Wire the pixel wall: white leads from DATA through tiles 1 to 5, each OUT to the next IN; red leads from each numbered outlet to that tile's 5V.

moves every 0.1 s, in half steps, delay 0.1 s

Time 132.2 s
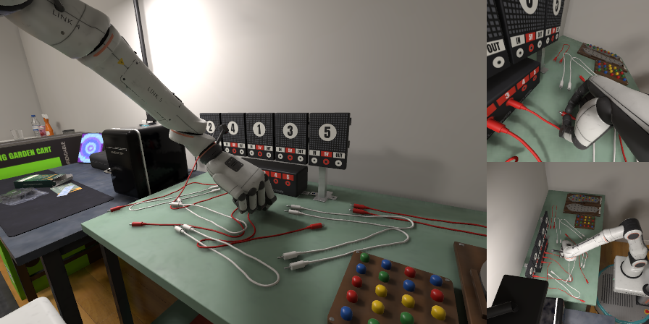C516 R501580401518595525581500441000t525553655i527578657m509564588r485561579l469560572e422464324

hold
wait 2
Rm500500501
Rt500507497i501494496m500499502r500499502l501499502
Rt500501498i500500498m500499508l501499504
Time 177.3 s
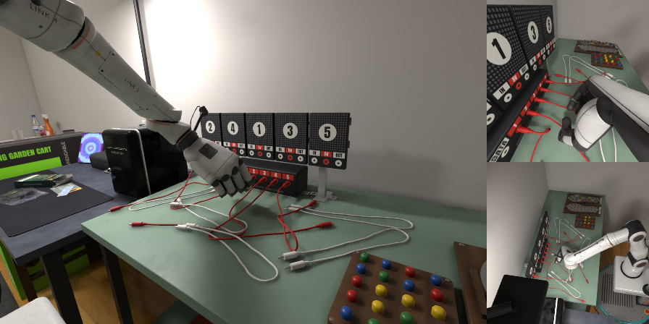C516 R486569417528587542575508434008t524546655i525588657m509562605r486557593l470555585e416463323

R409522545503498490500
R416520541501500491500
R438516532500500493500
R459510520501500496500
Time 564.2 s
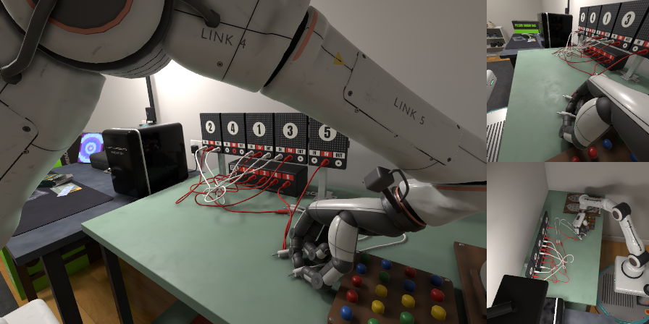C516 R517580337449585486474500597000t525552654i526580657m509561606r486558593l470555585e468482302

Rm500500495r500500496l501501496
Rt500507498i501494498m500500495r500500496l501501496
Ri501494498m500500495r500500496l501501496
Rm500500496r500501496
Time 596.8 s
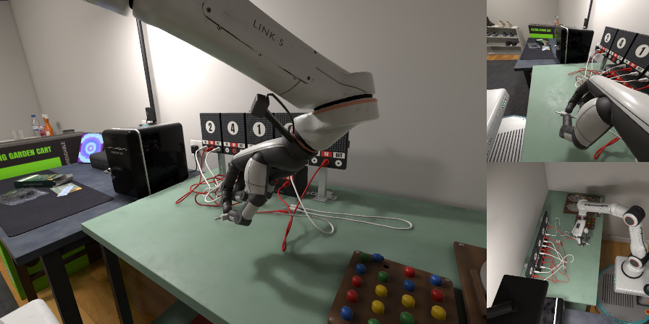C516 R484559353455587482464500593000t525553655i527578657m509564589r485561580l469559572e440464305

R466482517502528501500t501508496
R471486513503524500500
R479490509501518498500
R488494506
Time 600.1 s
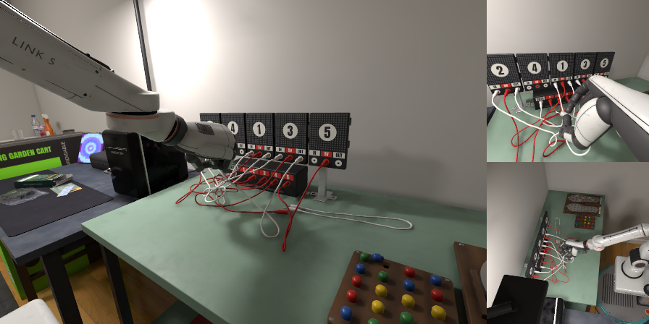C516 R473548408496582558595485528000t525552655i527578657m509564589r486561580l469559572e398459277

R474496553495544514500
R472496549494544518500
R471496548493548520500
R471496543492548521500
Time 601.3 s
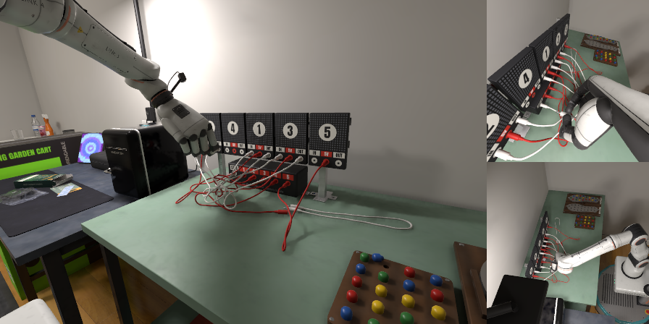C516 R463546436509590542576521439000t525553655i527578657m509564589r486561580l469559572e411463325

R541520556
R531516542
R520510527
R509504511
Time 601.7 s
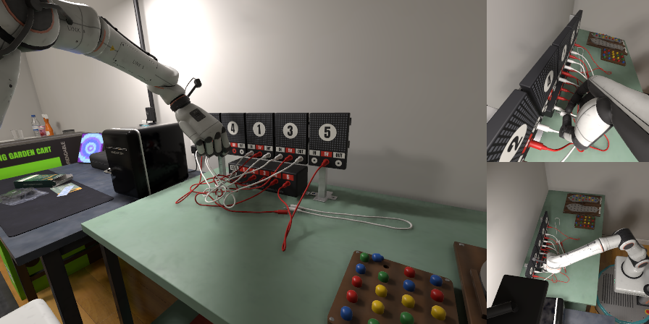C516 R471550446509590542576521438000t525553655i527578657m509564589r486561580l469559572e415470338

R503500502t501507497i501493496
Rt501505498i500496498
Rt501504498
Rm500499501r500500501l501500501
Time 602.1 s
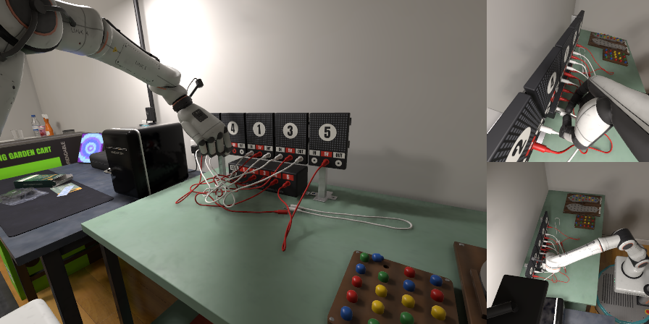C516 R472550447509590543576522439000t525552655i527578657m509564589r486561580l469559572e416471339

hold
R498502503501500498500t500504498m500499502r500499501
R498504506
R501506508502500497500
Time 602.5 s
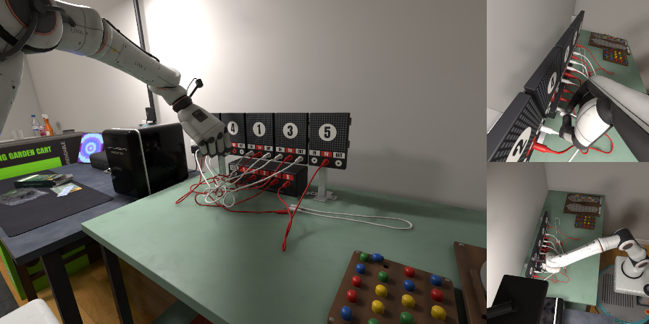C516 R472551448509590543576521439000t525552655i526578657m509563591r486561581l469559573e416471339

R503506512503502495500
R501506513503502495500
R501506513503502495500
hold
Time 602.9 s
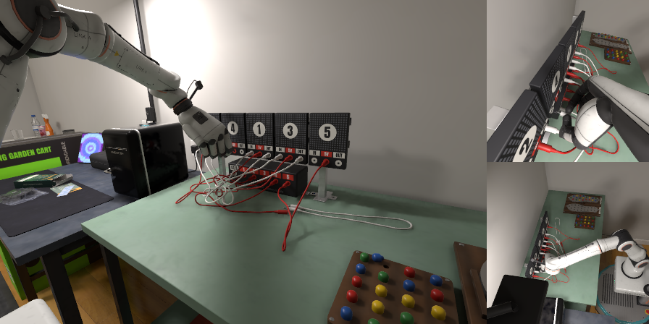C516 R473552450512589545576521439000t525552655i526578657m509563591r486560581l469559573e416472340

R500502503
R499500502
hold
hold
R497498500497500500500
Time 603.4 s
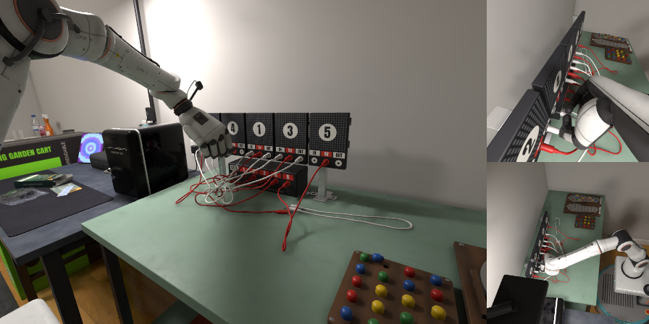C516 R474552451513588545576520438000t525552655i526578657m509563591r486560581l469559573e416472341

R498494499493500500500
R498492499490498497500
R497494500490498497500
R497496500
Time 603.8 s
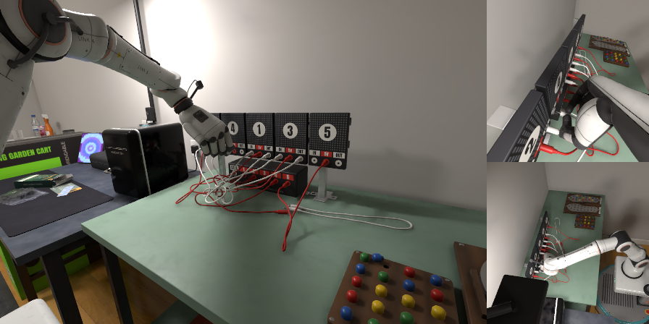C516 R474551451513590541577517438000t525552655i526578657m509563591r486560581l469559573e416473343

hold
hold
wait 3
R499502502
R500502503498500499500
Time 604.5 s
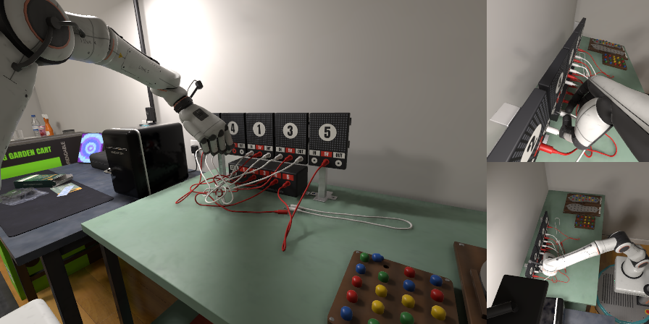C516 R474550451514591539577515438000t525552655i526578657m509563591r486560581l469559573e416474344

R501502506
R501502506
R499500504
R499496504
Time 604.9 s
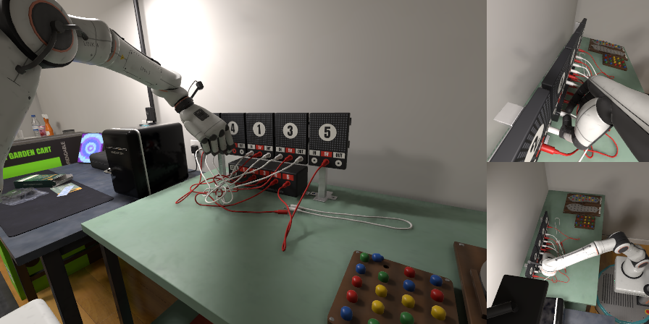C516 R475551451514591539577515438000t525552655i526578657m509563591r486560581l469559573e416475345

hold
hold
R499502502
R499504502
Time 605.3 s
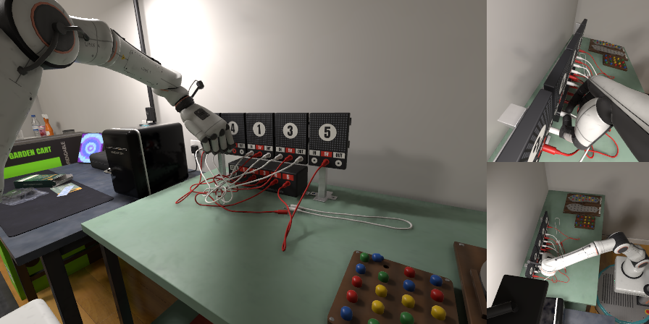C516 R475550452514591539577515438000t525552655i526578657m509563591r486560581l469559573e416475345

hold
hold
R497500500
hold
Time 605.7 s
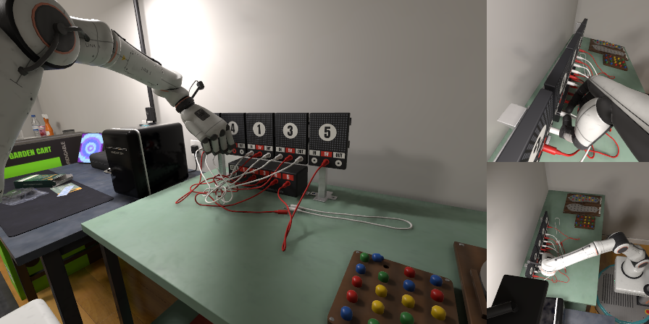C516 R475551452514591539577515438000t525552655i526578657m509563591r486560581l469559573e417475345

hold
Rt501506497i501494496m500500501r500500501l501499501
Rt502510496i502491495
Ri502490494m500500499r499501499l501500500
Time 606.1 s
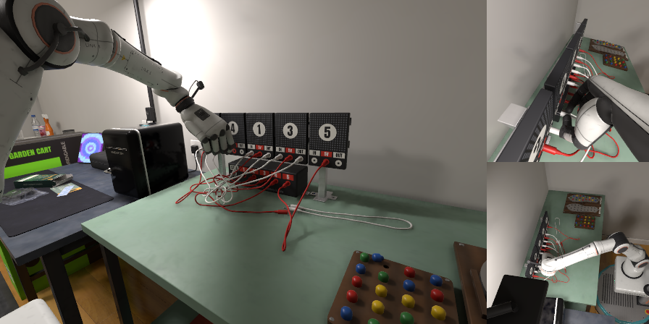C516 R475550452514591539577515438000t525552655i526578657m509563591r486560582l469559574e417475345

Rt502511495m500501498l500501499
R499500502r500501498
hold
R499500502
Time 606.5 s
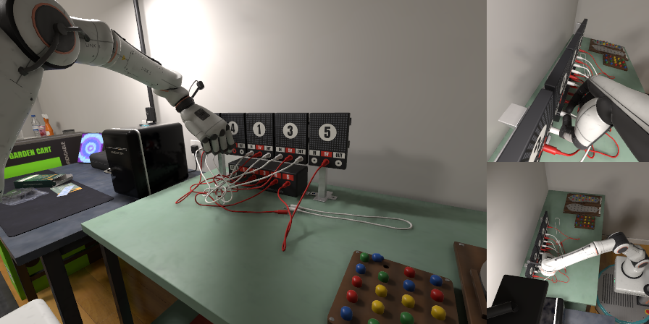C516 R475550452514591539577515438000t525552655i526578657m509564590r486561580l469559573e417475345

R500500503
hold
R499500504t502513494i502488493m500500499r499500499l500500499
R499500504t502515493i503486492
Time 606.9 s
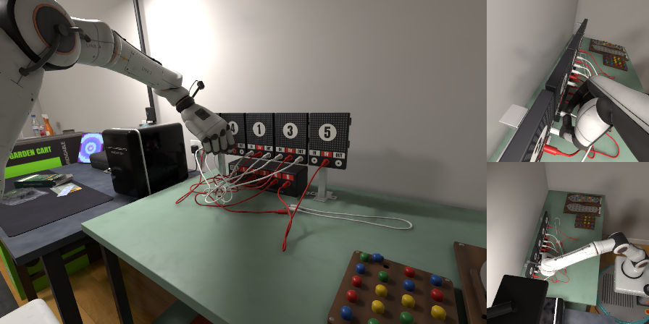C516 R475550452514591539577515438000t525552655i526578657m509564590r486561580l469559573e417476346

R501500506t503517491i504484490
Rt503519490i504482488
R501500506t504521489i505480487
Rt504522488i505479486
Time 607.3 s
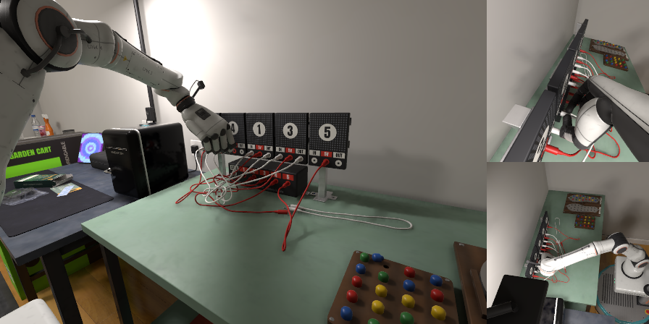C516 R475550453514591539577515438000t524553655i526578657m509564589r485561579l468559572e417476346

R500500503
hold
hold
R500500503t505526485i506475483
R501500506t505527484i506474482
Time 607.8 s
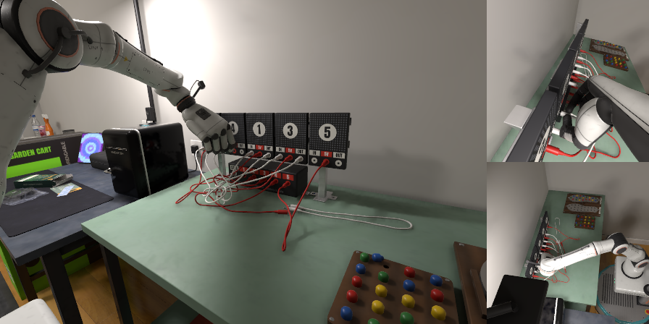C516 R476550453514591539577515438000t524553655i526578657m509564589r485561579l468559572e417476347

R503498507t505528484i506474481
R505498511
R506498512
R505498513
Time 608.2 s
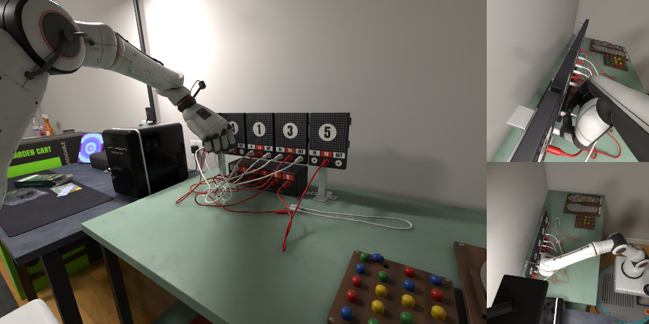C516 R476550454514591538577515438000t524554655i526579657m509564589r485561579l468559572e417477347

R505496513
R507496515
R507494515
R504494515
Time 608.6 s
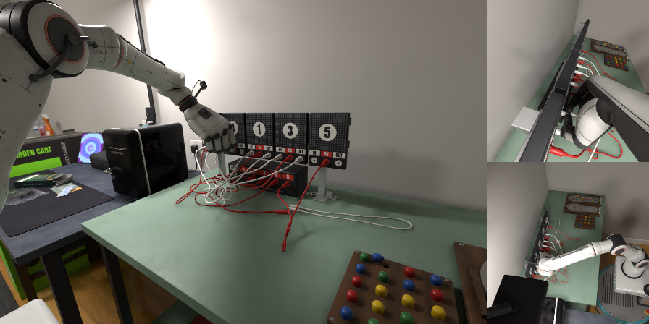C516 R477550455514591538576515437000t522554655i526579657m509564589r485561579l468559572e418478349

R505494513
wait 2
R501496508
R499498504
R497500500500498500500
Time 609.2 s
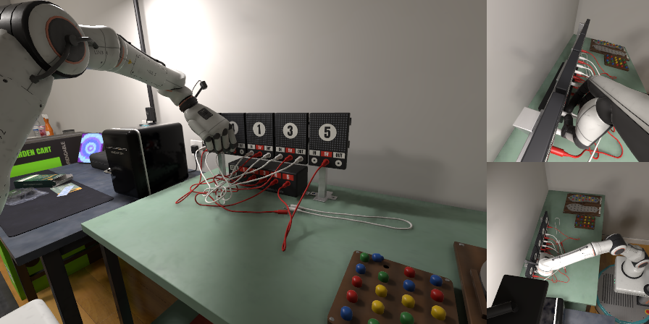C516 R477550455514591539576515437000t522555654i526579658m509564589r485561579l468559572e418478349

R496500499
R499502502
R501502506
hold
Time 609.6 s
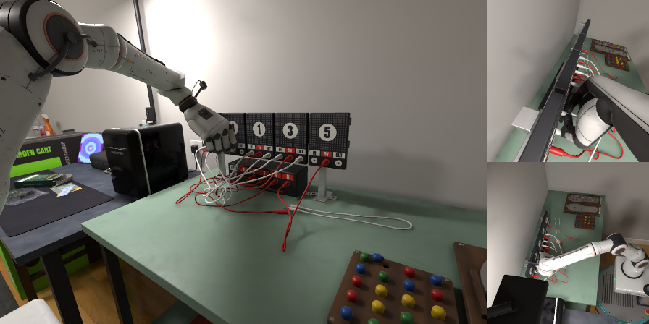C516 R477550455514591539577515438000t522554655i526579657m509564589r485561579l468559572e418478348

hold
R501502506t505520489i505479487
Rt501507496i501492496
Rt500499500i500501500
Rt500498500
R499502504t501498500i500502500
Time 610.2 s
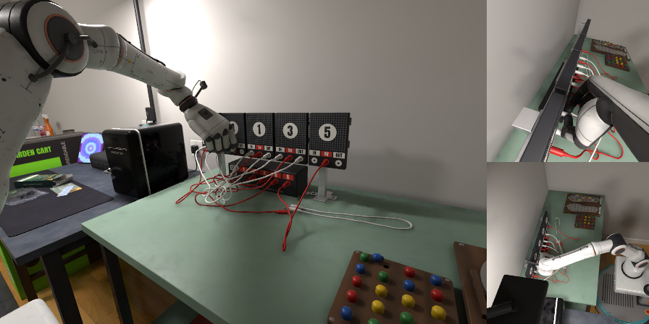C516 R477550455514591539577515438000t522554655i526579657m509564589r485561579l468559572e418478348

Rt501497500i500503500
Rt501495500i500506500m500499503r500499502l500499502
Rt501496500m500499508r500500505
Rt501498500i499502499m500497511r500498505l501497507
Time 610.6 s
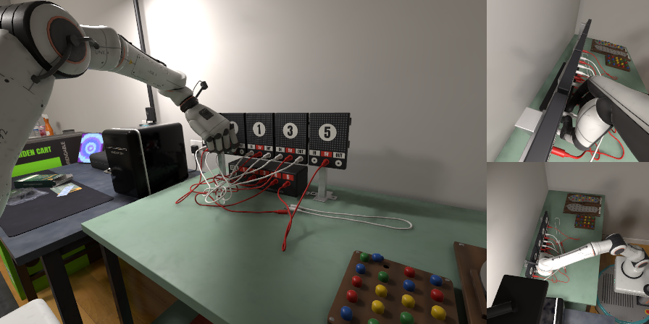C516 R477551456514591539577515438002t523550654i526583657m509564589r485561580l468559572e418478349

Rt501500500m500498510r500497509l501499504
Rm500500508l502498507
Ri500499500m500500503r500499507l501499506
Rm500501503r500500503
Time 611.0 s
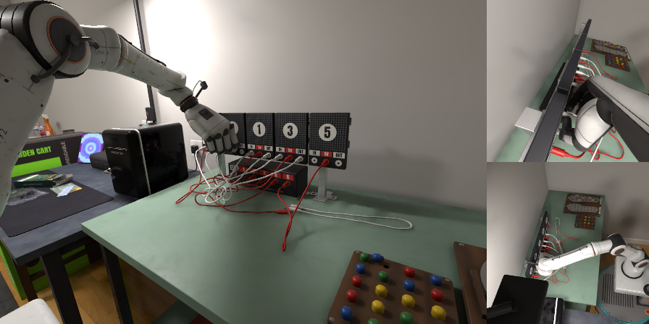C516 R477551456514591539577515438004t524548654i525586657m509561602r486557589l469557579e418478349

Rr500500503
R497500500l501500501
R496496499m499500501l501500501
R492492494
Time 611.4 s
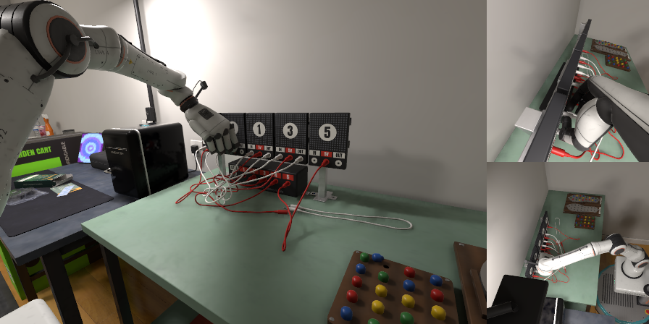C516 R477550456514591539577515438004t524549654i525585657m509562604r486557593l469555584e418478349

R486484485
R480476476
R476468461
R477466446500500497500
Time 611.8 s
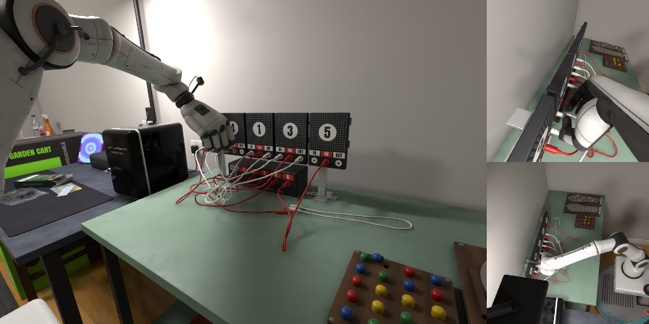C516 R474546452514591539577515438004t524549654i525585657m509561605r486557594l470555584e417475345

R490470429499502494500
R505478415500506493500
R520486404500508490500
R528496399500506490500i501500500
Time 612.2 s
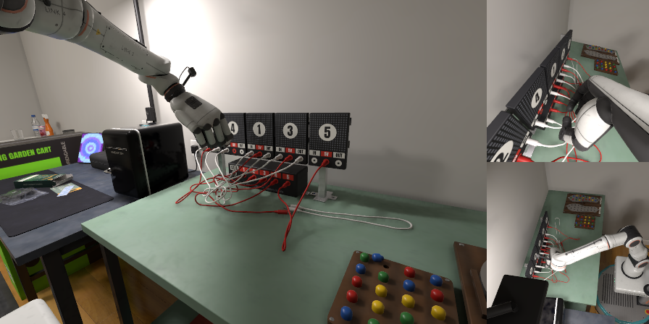C516 R474540438518590540577513437004t524549654i525585657m509561605r486557594l470555584e414466331

R532504397500508490500
R534508394500508490500
R532512400498508489500i499499500
R532518400498510489500
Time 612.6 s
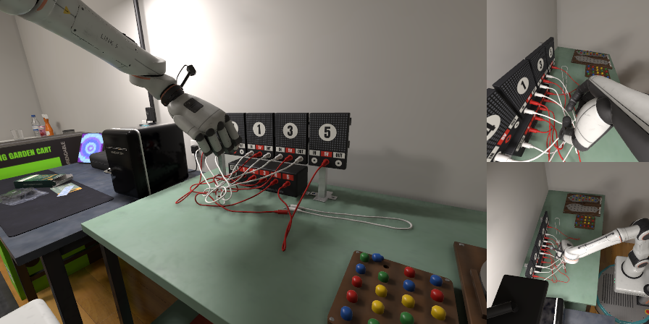C516 R481540416526588540575508434004t524549654i526585657m508561605r486557594l470555584e412460312

R532524400499510492500
R533528398499510492500
R531534402497512493500
R530538406497512493500
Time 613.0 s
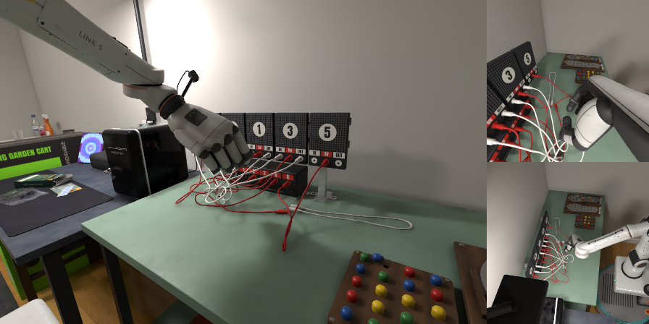C516 R490545391535585539570504429003t524549654i525585657m508561605r486557594l470555584e409457298

R530540411497512493500
R528540417496512495500
R519532440497510498500i501500500
R510522463497508498500
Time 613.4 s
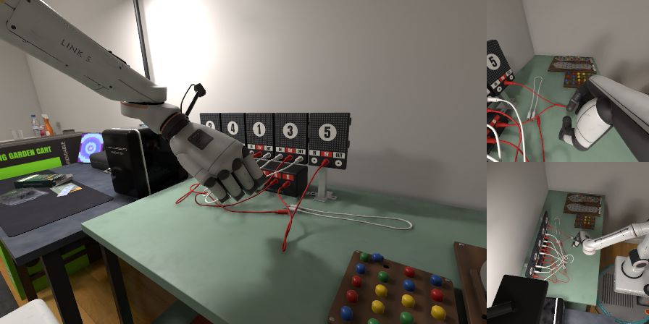C516 R497553372540585535565501424003t524549654i525585657m508561605r486557594l470555584e406457289

R504512483
hold
Ri499500499
R497502500
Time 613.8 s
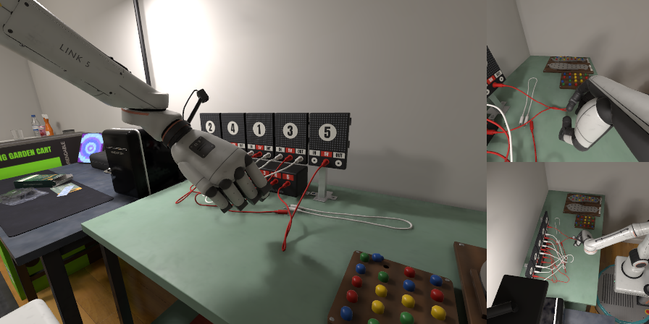C516 R498555369542584534563500422003t524549654i526585657m508561605r486557594l470555584e405457289

R499504502499502502500i499500500
R500512510499508502500
R502522521499514502500
R504536532499522502500
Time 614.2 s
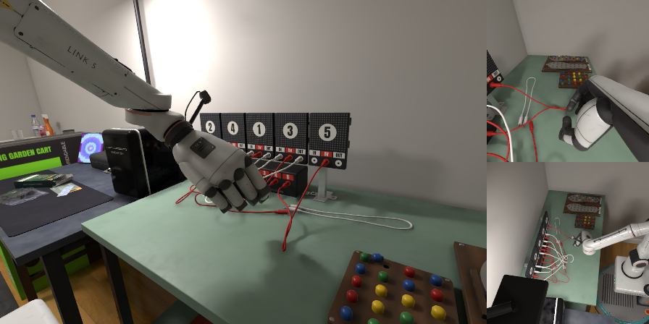C516 R498557370542585532560500420004t524549654i525585657m508561605r486557594l470555584e407457291

R508546540499528502500
R509552546499530502500
R507550545499530502500
R509548543499530502500
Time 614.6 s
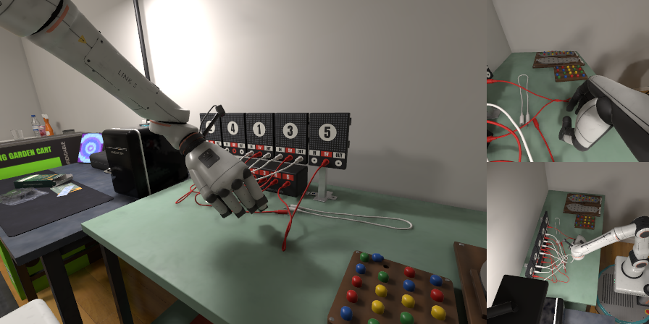C516 R500565377546586523544500410004t524549654i525585657m508561605r486557594l470555584e415459311

R511546543499528504500
R514536542500522503500
R518524540500512500500
R519516538500506500500i501499500
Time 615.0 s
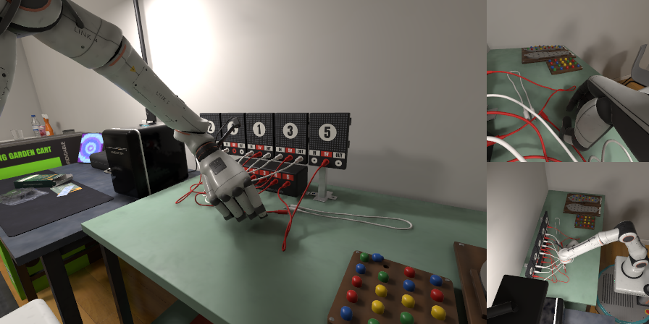C516 R504575386549587511523499403004t524549654i525585657m508561605r486557594l470555584e423467330

R519510536502504501500i500499500
R515506530
R509506521
R503504512501500498500
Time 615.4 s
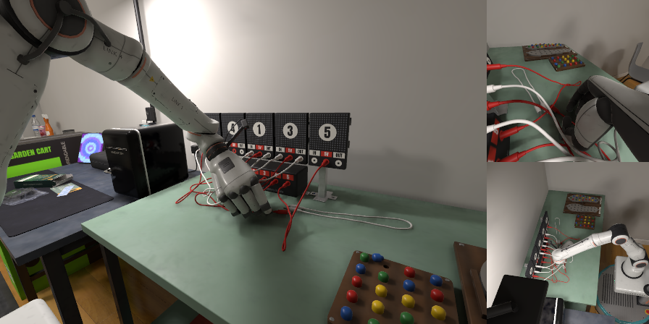C516 R508577393548587509520499402003t524549654i526585657m508561605r486557594l470555584e427473338

Rt501500500
R499498502
hold
hold
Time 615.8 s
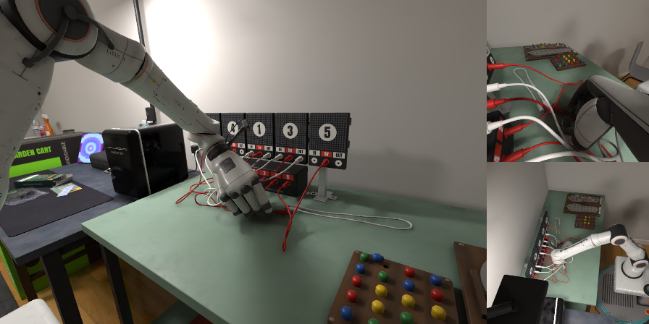C516 R508577394549587510520500402003t524549654i526585657m508561605r486557594l470555584e428473339

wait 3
R498500499
Rt500501500
hold
hold
R503502500
R506504499500502500500
R511506498500504500500
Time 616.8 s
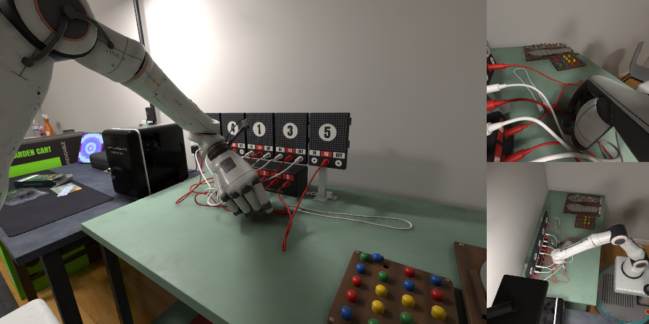C516 R509577394549587510520500402002t524549654i526585657m508561605r486557594l470555584e428473339

R512506497500504500500t500500501
R510512497500504500500
R506516499
R502516501t500499500
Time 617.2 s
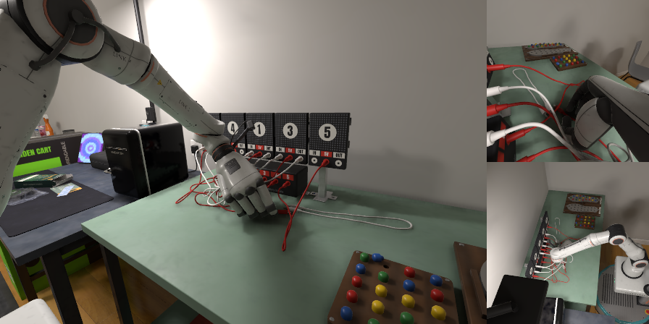C516 R512579394549587508517500402003t524549655i526585657m508561605r486557594l470555584e430475341

R498510499
hold
hold
R497506500
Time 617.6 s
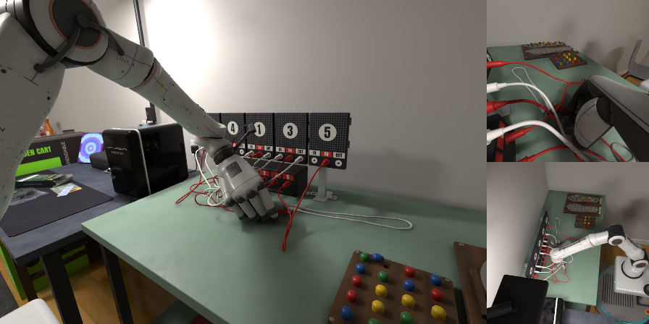C516 R512581394549587509517500401003t525549655i526584657m508561605r486557594l470555584e430475341

Rt499499500
Rt499502500i500497500
Rt499505500i500495500
hold
Ri500495500
Rt500503500i501495500
Ri501495500
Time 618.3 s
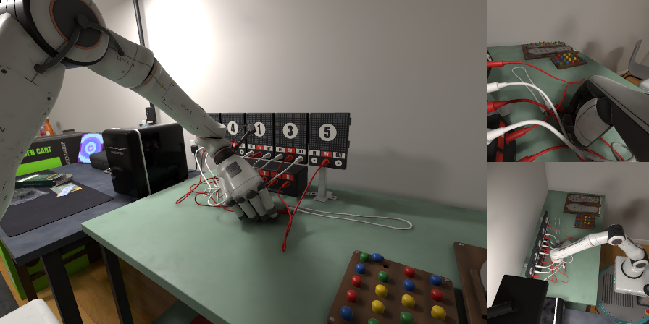C516 R512581394549587509517500401000t525553654i526581657m509561605r486557594l470555584e430476341

Rt500503500i501495500
Rt499503500i500495499
Rt499504500i500495499
Rt499504500i500495499
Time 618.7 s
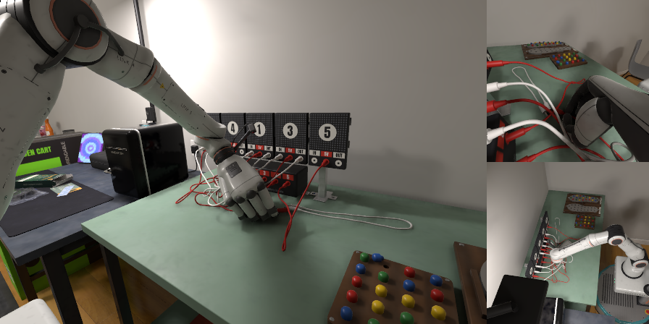C516 R512581394549587509517500401000t525555655i527576657m509561605r486557594l470555584e430476341

hold
Rt500502499i501496498r500500499
Rt501507496i502492495m500501497r500500496l500501497
Rt501511494i502488493m500500495l501500496
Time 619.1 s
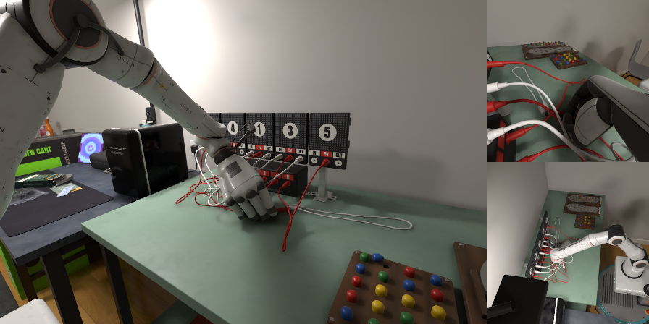C516 R512580394549587509517500401000t525556655i526575658m509561605r486557594l470555584e430475341

Rt501512494i502488493r500500496l501501496
Rm500500495r500500496l501501496
Rm500500496r500501496
Rm500500496r500501496l501501497
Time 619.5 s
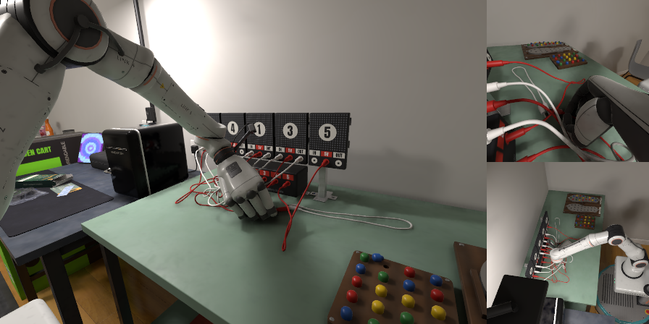C516 R512581394549587509517500401000t525556654i527574657m509561599r486557589l470557580e430476341

Rm500500496r500501496l500501497
Rm500500496r500501496l500501497
Rm500500496r500501496l500501497
Rm500501496r500501497l500501497
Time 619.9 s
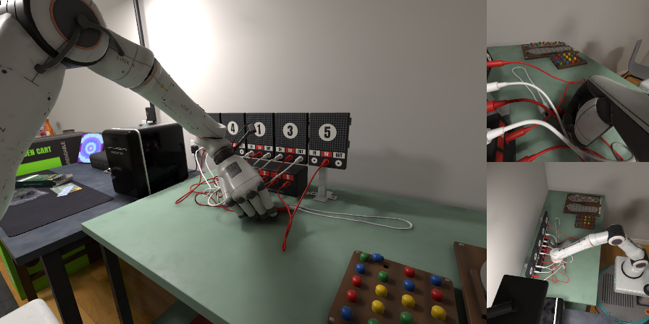C516 R512581394549587509517500401000t525556654i527574657m509562594r486558584l470558576e430476341

Rr500501497
Rm500502498r499502498
hold
Rm500501499r499502499
hold
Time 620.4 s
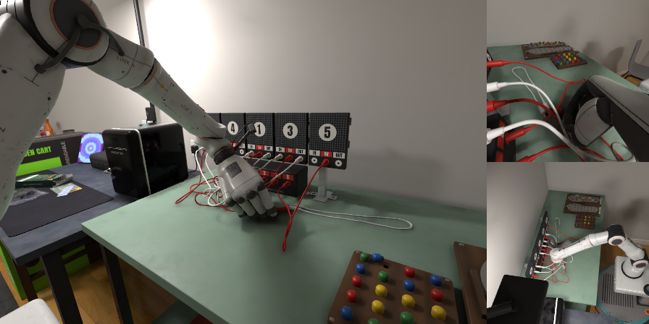C516 R512581394549587509517500401000t525556654i527574657m509564589r485561580l469559572e430476341

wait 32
R492504497500502500500
R487502493
R481500492500504500500
R477498491500506500500
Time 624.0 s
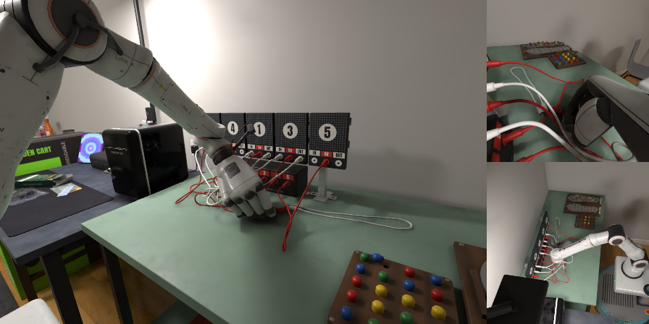C516 R511581393549587508516500401000t525556654i527574657m509564589r485561580l469559572e430475341

R472498487500510500500t500508497i502492496
R471500482500514500500t500505498i501495497l500500499
R471500479498518499500
R470500476498520499500
